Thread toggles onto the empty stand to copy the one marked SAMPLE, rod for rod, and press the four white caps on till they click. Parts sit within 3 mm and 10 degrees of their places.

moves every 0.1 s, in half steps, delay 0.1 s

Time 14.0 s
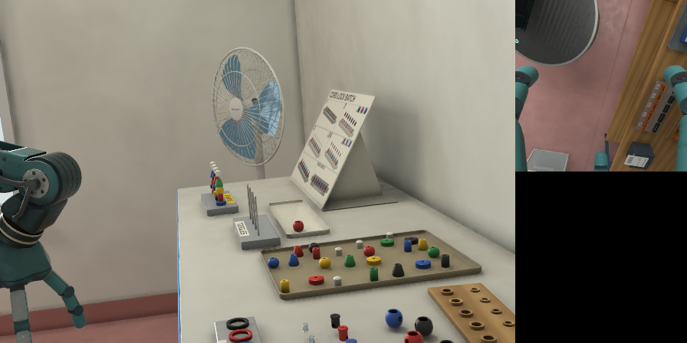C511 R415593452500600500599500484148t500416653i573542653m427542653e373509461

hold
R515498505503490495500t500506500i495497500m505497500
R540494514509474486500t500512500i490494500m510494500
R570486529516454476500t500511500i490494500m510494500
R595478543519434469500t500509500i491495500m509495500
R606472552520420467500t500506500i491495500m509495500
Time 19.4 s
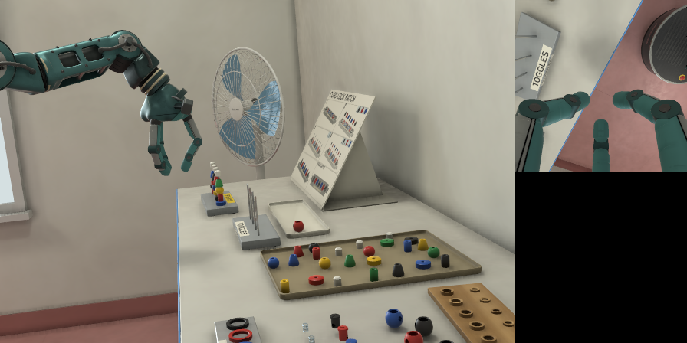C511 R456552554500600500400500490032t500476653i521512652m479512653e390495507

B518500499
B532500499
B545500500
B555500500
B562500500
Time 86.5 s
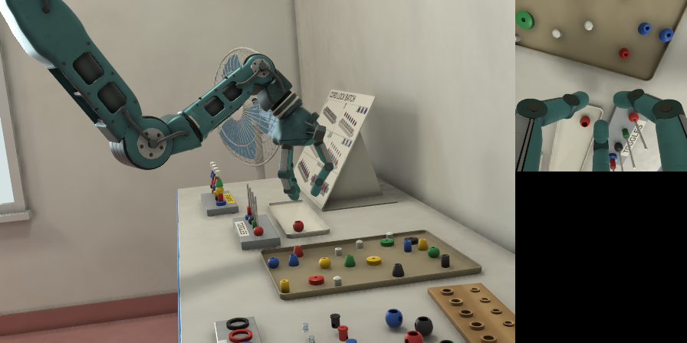C511 R521569545500600500401500512033t500475652i522512652m478513652e451534514

R567536415499518497500
R567534415499518497500
R568534418501518498500
R564536420500516500500
R554532433500514500500
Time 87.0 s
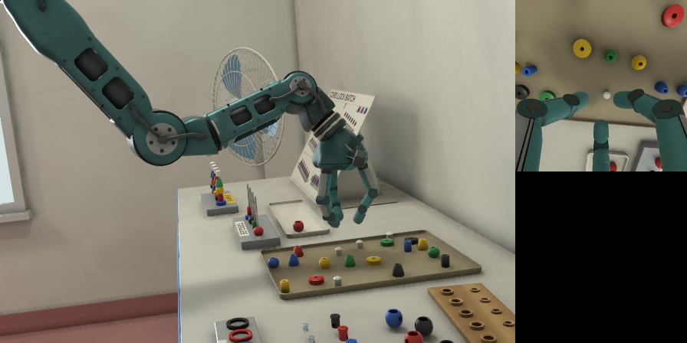C511 R538578523500600500404500528033t500475652i522512652m478513652e460531506

R538528450499510497500
R523520471
R510510489
hold
R499500502500500500500
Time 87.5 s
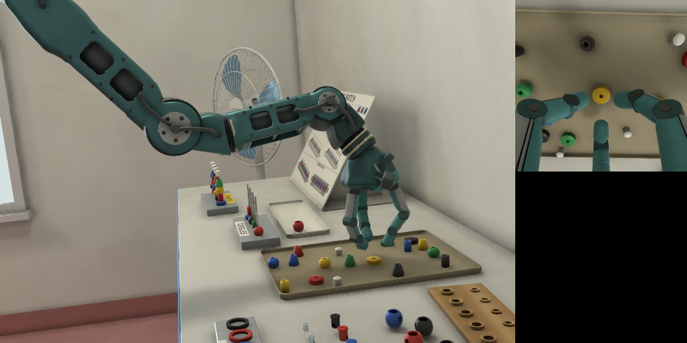C511 R547585512500600500406500535033t500475652i522512652m478513652e467527503

hold
hold
R500516500
R500532500
R497538501
R500530500
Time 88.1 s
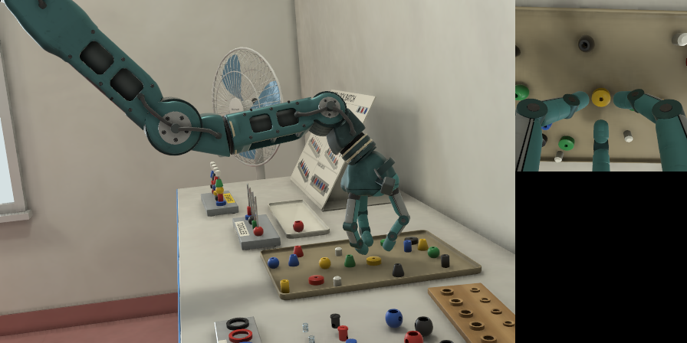C511 R547588512500600500406500535033t500475652i522512652m478513652e467527503

R500522500
R500512500
R500506500
hold
R500500500
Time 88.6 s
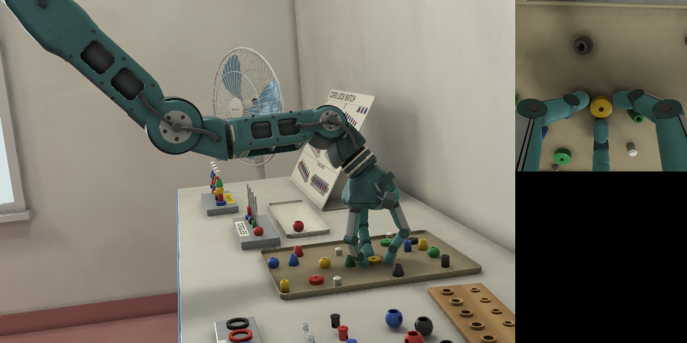C511 R547593512500600500406500535033t500475652i522512652m478513652e467526503

hold
Rt500502500i498499500m502499500
Rt500505500i496498500m504498500
hold
Rt500505500i496498500m504498500
Rt500505500i496498500m504498500
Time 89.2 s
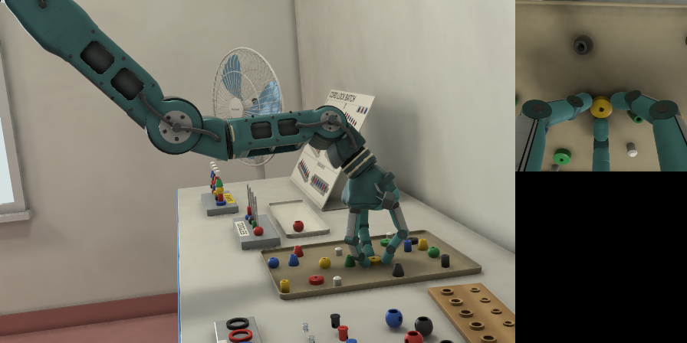C511 R547593512500600500406500535025t500480652i518511652m481511652e467526503

Ri496498500m504498500
Rt500501499i498499499m502499499
Rt500504497i494496496m507496496
Rt500508496i490494494m511494494
hold
R500498500
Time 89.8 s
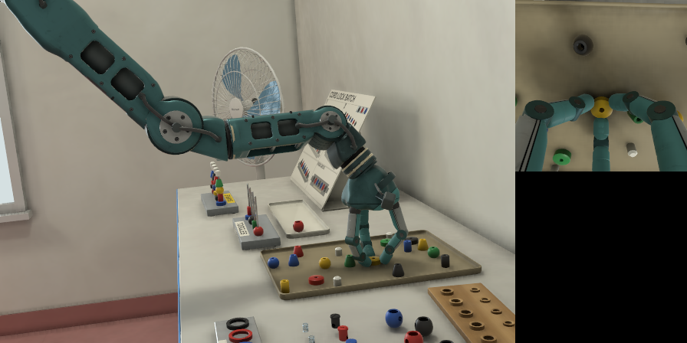C511 R547593512500600500406500535021t500482652i517510652m483510652e467526503

R500488500
R499474502
R494456508
R483444521500498500500
R465444543500492500500
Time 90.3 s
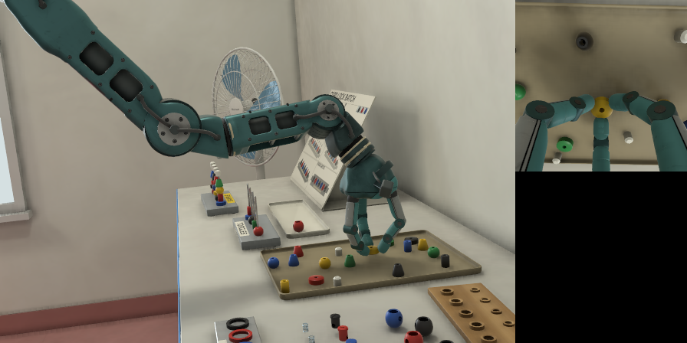C511 R547586513501600500406500535021t500482652i517510652m483510652e466527503

R448452564499488502500
R440462575499484502500
R439466577500484500500
R439470577500484500500
R439468577501482503500
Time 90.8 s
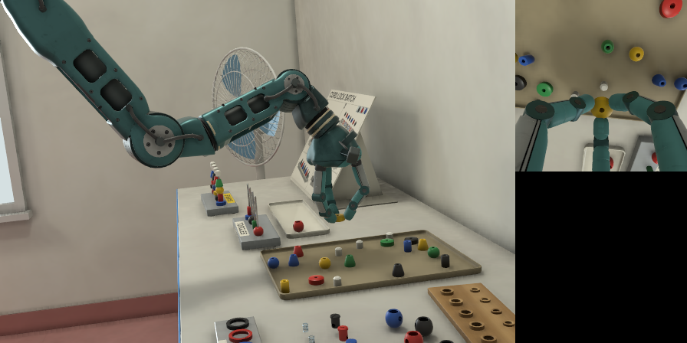C511 R533575530501600500403501524021t500482652i517510652m483510652e457532508

R439468577501482503500
R439468577501482503500
R439470577499482502500
R439470577500482500500
R438476576500480500500
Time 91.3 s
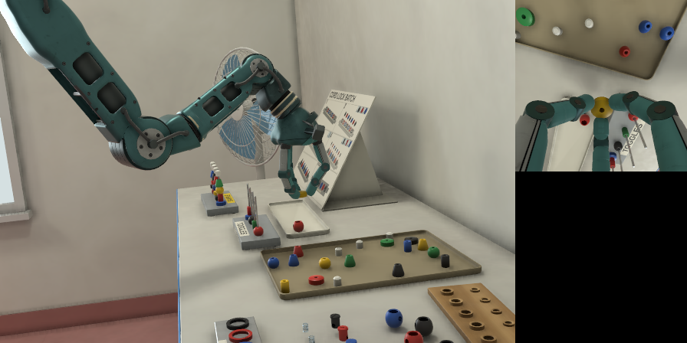C511 R517567550501600500400501508021t500482652i517510652m483510652e450534515

R436482580501480503500
R436490580501480503500
R438494579502480501500
R440500575500480500500
R446502569500482500500
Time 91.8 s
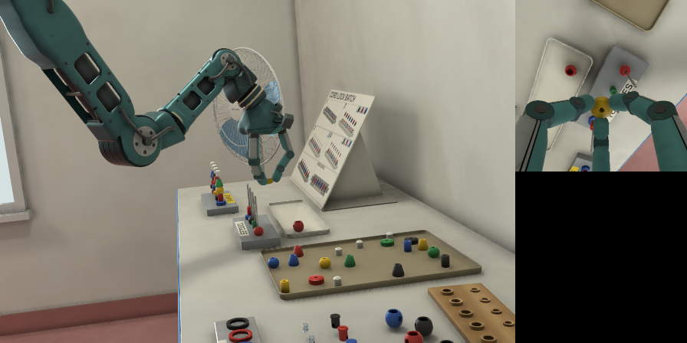C511 R501564570500600500401500490021t500482652i517510652m483510652e444534522

R457502555500486500500
R470500539502490501500
R485500522
R494500508
hold
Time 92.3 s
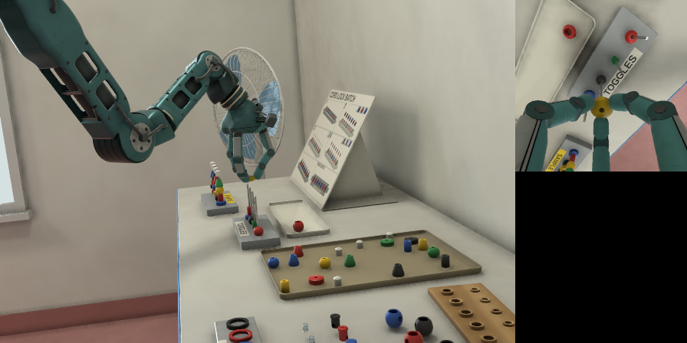C511 R493564581500600500402500481021t500482652i517510652m483510652e440533527

hold
R501510498503500499500
R501518498
R501522498503500499500
R503518499
R501520498
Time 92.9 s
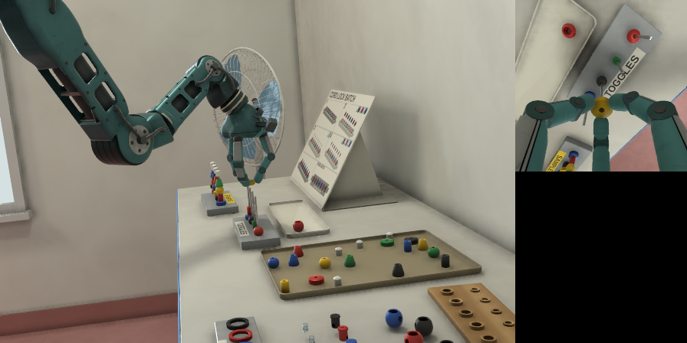C511 R493567581501600502402501481021t500482652i517510652m483510652e440534526

R500526500
R500540500
R500550500
R500554500
R500552500
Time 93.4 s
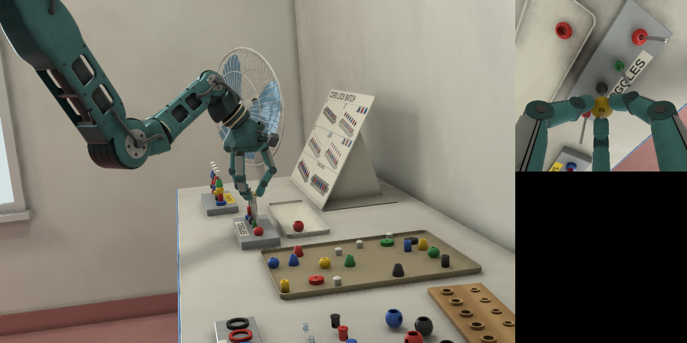C511 R493576581501600502402501481021t500482652i517510652m483510652e438535524

R500538500
R500522500
R500510500
hold
hold
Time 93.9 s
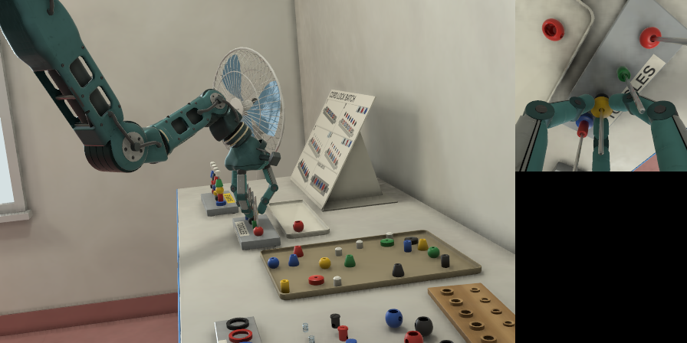C511 R493584581501600502402501481021t500482652i517510652m483510652e437536523

hold
R500494500t500504498i495497498m505497497
R500488500t500501500i499500500m501500500
R500472500t500499500i501500500m499500500
R500456500t500498500i501501500m499501500
R500438500t500498500i502501500m498501500
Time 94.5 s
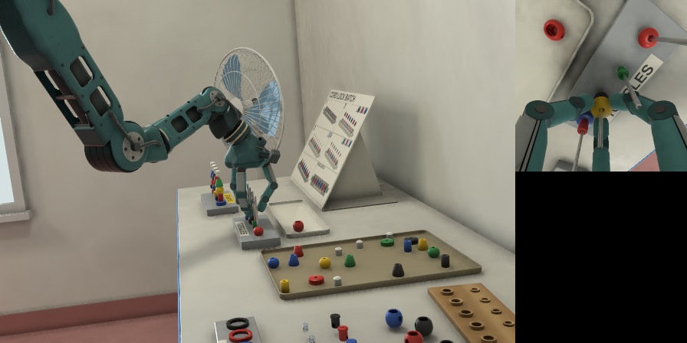C511 R493582580501600502402501481023t500481652i517510652m482510652e438536523

R500430500t500497500i502501500m498501500
R500438500t500496500i503502500m497502500
R504454497t500496500
R519472489499504502500
R540484478499510502500
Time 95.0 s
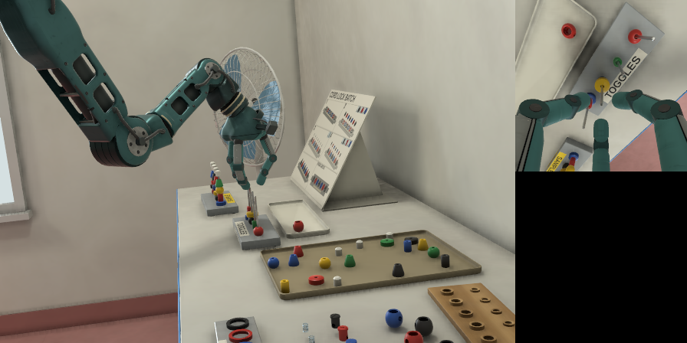C511 R493567580501600502402501481031t500476652i521512652m479512652e440534526

R565490463499516502500
R584486452500518500500
R592480445500518500500
R594474446498518499500
R593470448498518499500
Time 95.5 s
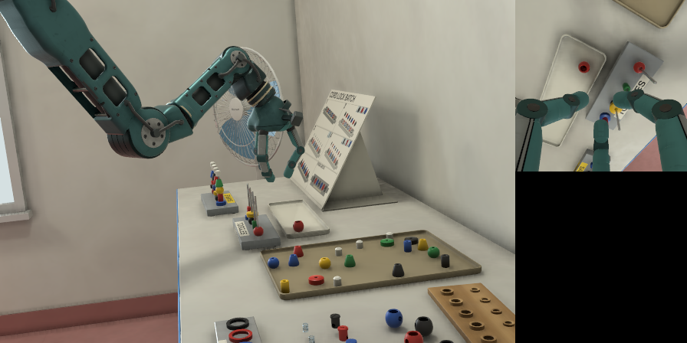C511 R510563571500600502400500493033t500475652i521512652m478512652e449530525

R590468449498516499500
R591466447500514500500
R592464445500514500500
R594464446500514500500
R593464448498514499500
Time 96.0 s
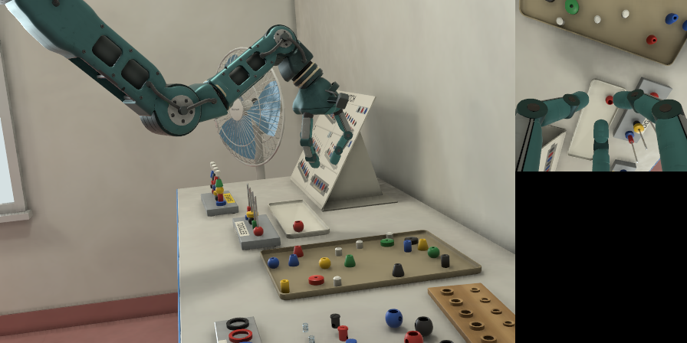C511 R533554557500600501400500507033t500475652i521512652m478512652e465521524

R590466449499512497500
R588466448499512497500
R591466447498512499500
R590466449500510500500
R578470456501508498500
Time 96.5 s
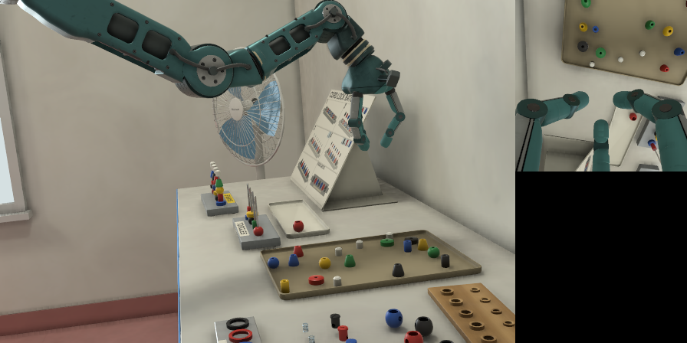C511 R557546544500600500402500519033t500475652i521512652m478512652e481504520

R560476465501506498500
R534486481
hold
R501500503
hold
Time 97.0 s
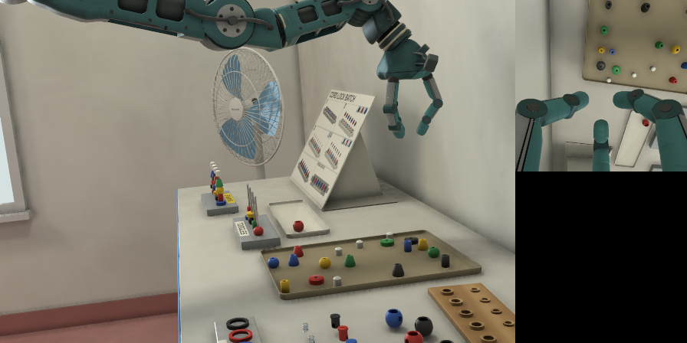C511 R570541536500600501403499523033t500475652i521512652m478512652e491487518

hold
R500502500
R500506500
R500516500e499516502
R500530500e499532502
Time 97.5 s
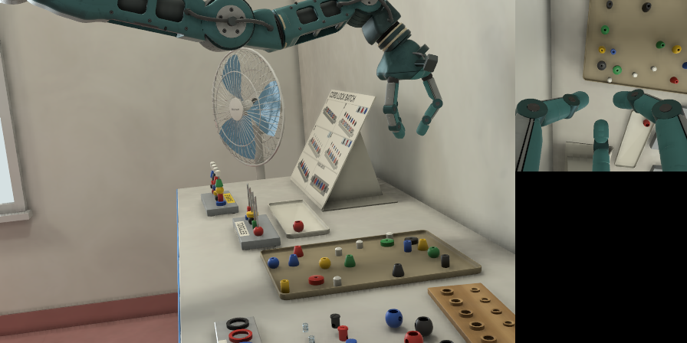C511 R570541536500600501403500523033t500475652i521512652m478512652e491487518

R500542500e499544502
R500550500e499544502
R500552500e499542502
R500546500e500540500
R500540500e500540500
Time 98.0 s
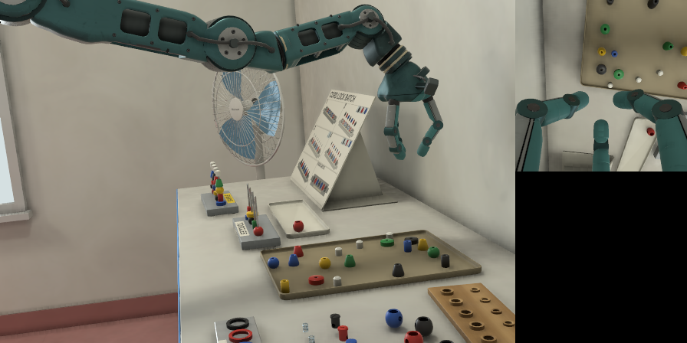C511 R570552536500600500403500523033t500475652i521512652m478512652e490497518

R500538500e500540500
R500538500e500542500
R500540500e500544500
R500542500e500544500
R500544500e500542500
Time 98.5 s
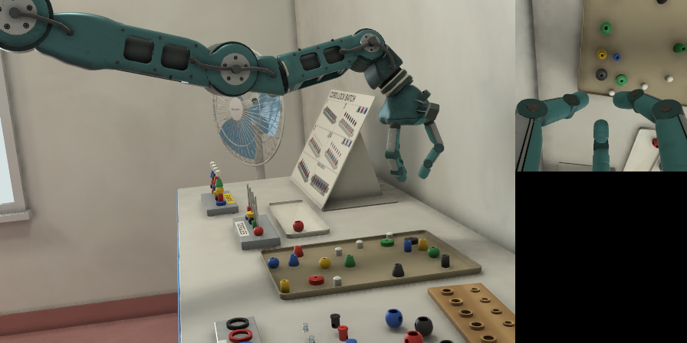C511 R570563536500600501403500523033t500475652i521512652m478512652e491507518

R500544500e500542500
R500542500e500542500
R500540500e500542500
R500540500e500542500
R500542500e500544500
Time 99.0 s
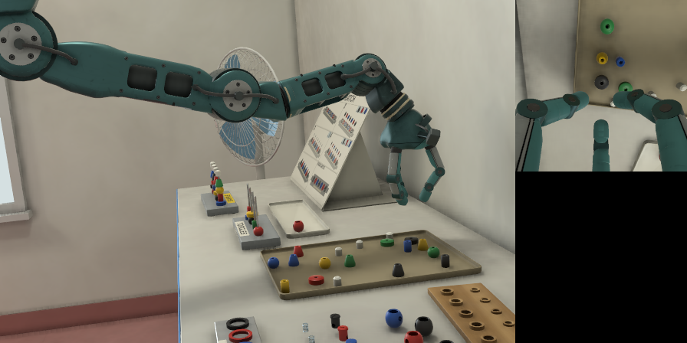C511 R570574537500600501403500523033t500475652i521512652m478512652e491518518

R500544500e500544500
R500540500e500544500
R500530500e500542500
R500518500e500528500
hold
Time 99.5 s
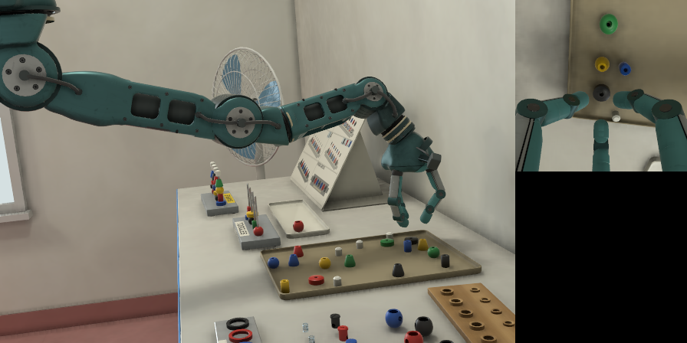C511 R570584536500600500403500523033t500475652i521512652m478512652e491530518

hold
hold
hold
hold
R500518500
